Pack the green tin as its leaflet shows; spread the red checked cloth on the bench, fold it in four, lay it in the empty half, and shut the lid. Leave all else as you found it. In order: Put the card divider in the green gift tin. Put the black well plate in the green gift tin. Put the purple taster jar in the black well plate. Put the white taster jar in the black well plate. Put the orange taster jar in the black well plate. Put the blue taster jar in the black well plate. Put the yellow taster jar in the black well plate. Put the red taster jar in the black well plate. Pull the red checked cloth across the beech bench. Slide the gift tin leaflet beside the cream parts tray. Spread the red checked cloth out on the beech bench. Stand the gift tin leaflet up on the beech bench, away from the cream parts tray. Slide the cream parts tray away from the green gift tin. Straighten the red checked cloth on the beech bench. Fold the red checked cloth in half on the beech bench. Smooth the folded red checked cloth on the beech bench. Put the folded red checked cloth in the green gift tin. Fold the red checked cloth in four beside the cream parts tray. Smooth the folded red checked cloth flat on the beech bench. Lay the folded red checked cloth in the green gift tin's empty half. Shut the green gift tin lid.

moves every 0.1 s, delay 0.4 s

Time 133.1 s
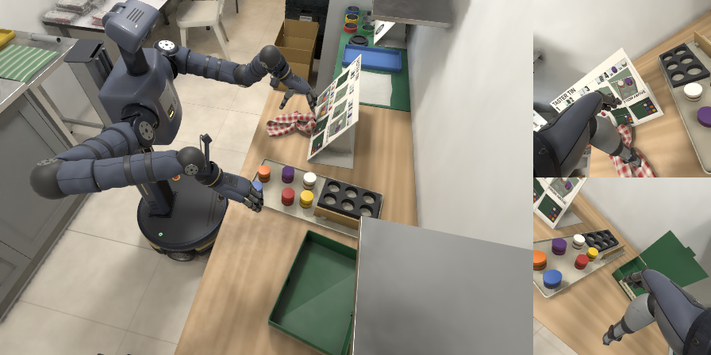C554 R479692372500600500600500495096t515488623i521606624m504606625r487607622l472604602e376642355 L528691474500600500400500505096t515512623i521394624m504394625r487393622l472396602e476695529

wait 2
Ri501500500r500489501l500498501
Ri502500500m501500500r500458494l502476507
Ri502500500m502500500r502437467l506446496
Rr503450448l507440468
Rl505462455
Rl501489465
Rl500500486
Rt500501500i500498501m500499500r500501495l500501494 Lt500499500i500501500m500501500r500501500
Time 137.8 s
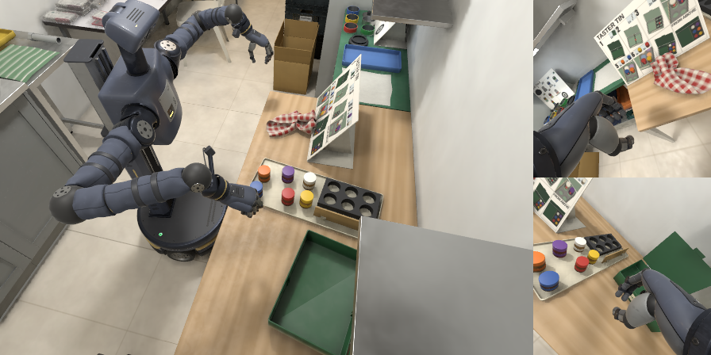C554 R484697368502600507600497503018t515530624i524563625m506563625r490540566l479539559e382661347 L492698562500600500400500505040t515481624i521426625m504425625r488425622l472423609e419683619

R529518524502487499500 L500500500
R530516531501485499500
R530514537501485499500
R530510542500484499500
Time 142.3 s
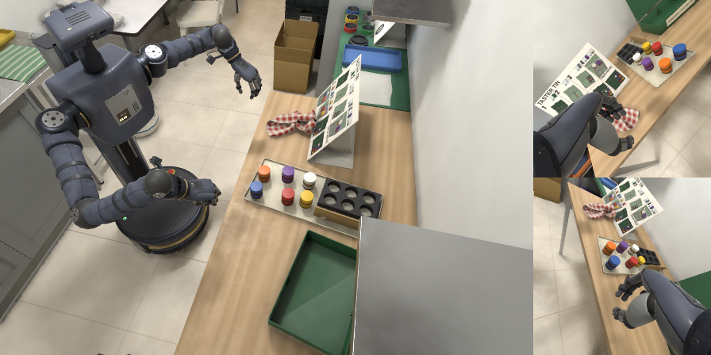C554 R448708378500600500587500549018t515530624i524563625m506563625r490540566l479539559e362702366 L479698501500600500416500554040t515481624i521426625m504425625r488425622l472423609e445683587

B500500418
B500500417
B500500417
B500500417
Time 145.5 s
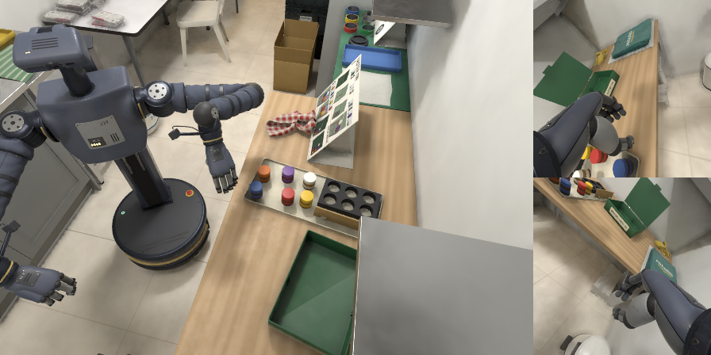C554 R368708311500600500599500490018t515530624i524563625m506563625r490540566l479539559e291702350 L464698394500600500462500593040t515481624i521426625m504425625r488425622l472423609e485683483

B548504582
B548504583
B547504583
B546504582
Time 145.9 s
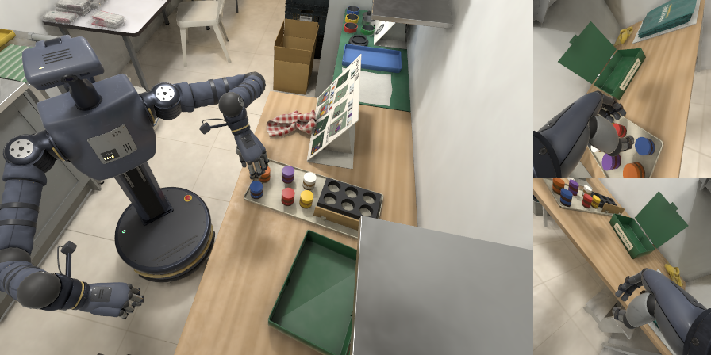C554 R414708304500600500599500514018t515530624i524563625m506563625r490540566l479539559e329702324 L487698407500600500441500581040t515481624i521426625m504425625r488425622l472423609e486683500

L500500501 B545504579
B543504576
B541504572
B539503567
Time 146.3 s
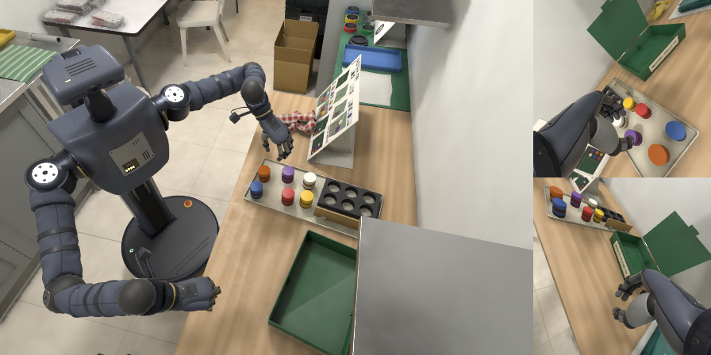C554 R462708308500600500593500538018t515530624i524563625m506563625r490540566l479539559e375702306 L508698426500600500423500564040t515481624i521426625m504425625r488425622l472423609e484683516

B536503562
B533503558
B529503552
B526502543
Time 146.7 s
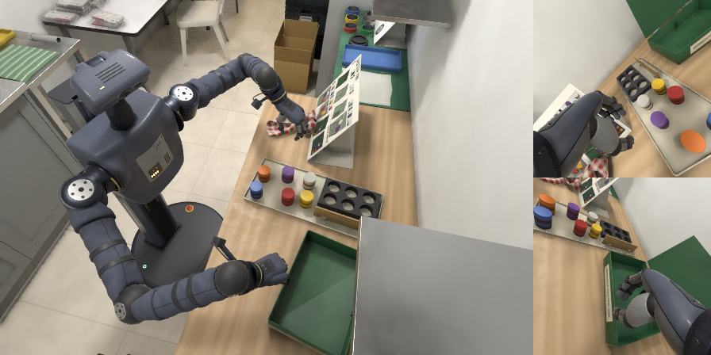C554 R505708324500600500581500559018t515530624i524563625m506563625r490540566l479539559e421702301 L521698449500600500410500544040t515481624i521426625m504425625r488425622l472423609e477683531

B522502535
L499499498 B518502529
R499500498 B514501523
R498499499 B510501515
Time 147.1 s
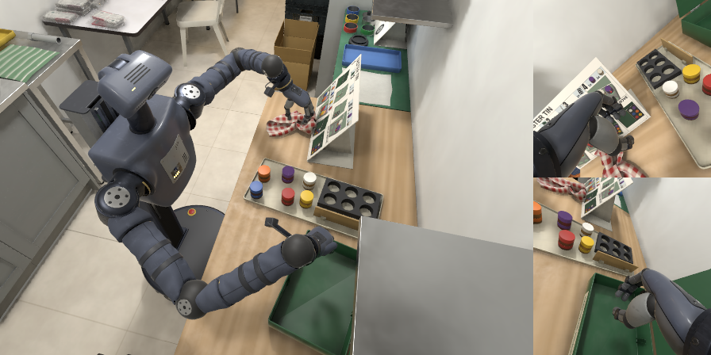C554 R535708342500600500569500572018t515530624i524563625m506563625r490540566l479539559e456702305 L528698469500600500404500527040t515481624i521426625m504425625r488425622l472423609e470683541

R498499498 L500500499 B505501508
hold
hold
hold
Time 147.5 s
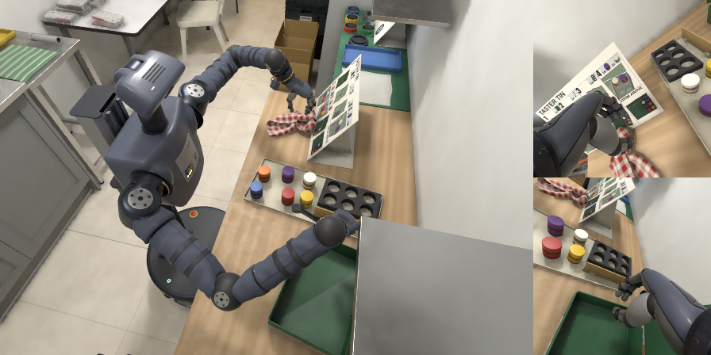C554 R550708354500600500562500579018t515530624i524563625m506563625r490540566l479539559e475702309 L531698479500600500402500517040t515481624i521426625m504425625r488425622l472423609e466683545

hold
hold
hold
hold
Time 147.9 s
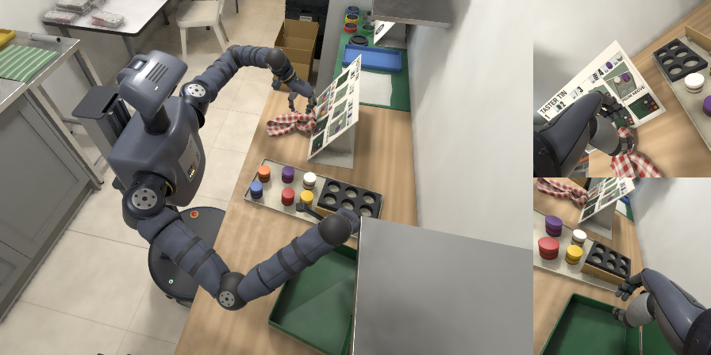C554 R551708354500600500561500579018t515530624i524563625m506563625r490540566l479539559e477702309 L532698479500600500401500516040t515481624i521426625m504425625r488425622l472423609e467683545

hold
hold
R504502507500498500500 B500500500
R509505516500495500500
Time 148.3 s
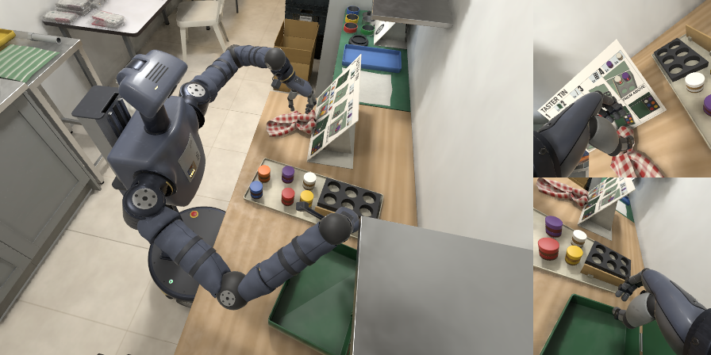C554 R551708355500600500561500579018t515530624i524563625m506563625r490540566l479539559e478702309 L531698480500600500401500516040t515481624i521426625m504425625r488425622l472423609e466683545

R516509526500492500500
R521512533500490500500
R523513537500489500500
R523514538500490499500
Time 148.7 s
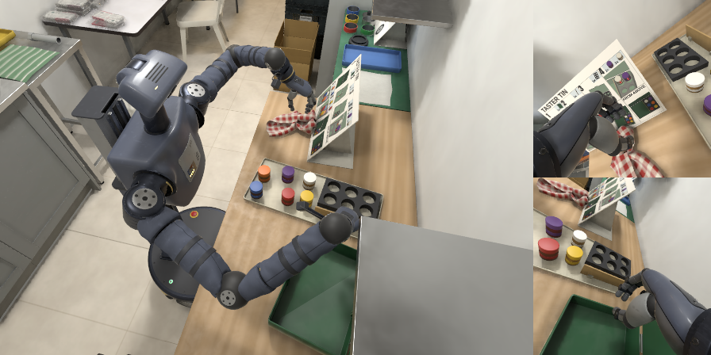C554 R552708356500600500560500580018t515530624i524563625m506563625r490540566l479539559e478702310 L531698480500600500401500516040t515481624i521426625m504425625r488425622l472423609e466683545

R520518533500491499500
R516523527500492499500
R510522516500495499500
R504519506
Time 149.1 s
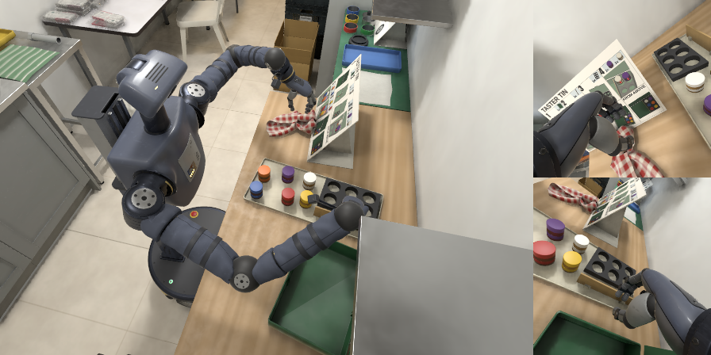C554 R560713369499600500548500588018t515530624i524563625m506563625r490540566l479539559e486700322 L531698480500600500401500516040t515481624i521426625m504425625r488425622l472423609e466683545

R501511500
hold
hold
hold
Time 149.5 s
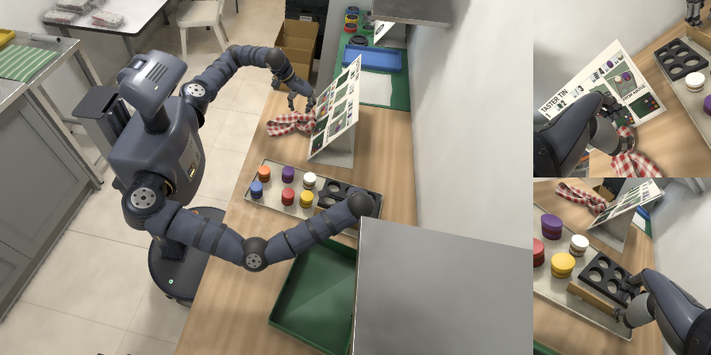C554 R567722381500600500538500593018t515530624i524563625m506563625r490540566l479539559e491700333 L531698480500600500401500516040t515481624i521426625m504425625r488425622l472423609e466683545

R500506500
R500513500
R500517499
R500517499
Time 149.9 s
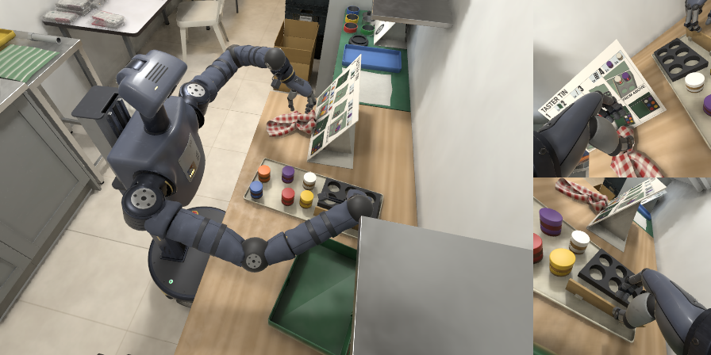C554 R567725381500600500538500593018t515530624i524563625m506563625r490540566l479539559e491701334 L531698480500600500401500516040t515481624i521426625m504425625r488425622l472423609e466683545

R500516500
R500513500
R499508500
R499503500
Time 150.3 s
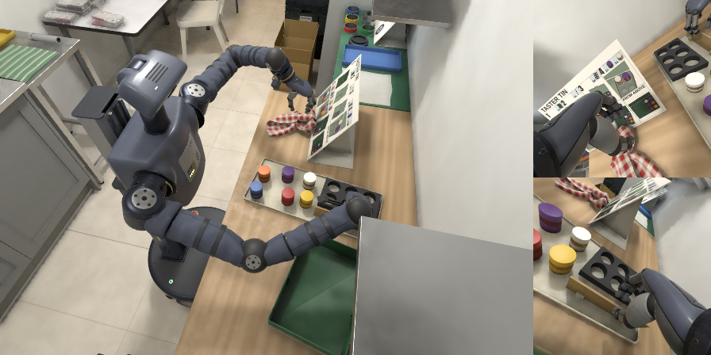C554 R567729381500600500538500593018t515530624i524563625m506563625r490540566l479539559e490703334 L531698480500600500401500516040t515481624i521426625m504425625r488425622l472423609e466683545

hold
hold
hold
Rt500503500i500497500m500496500
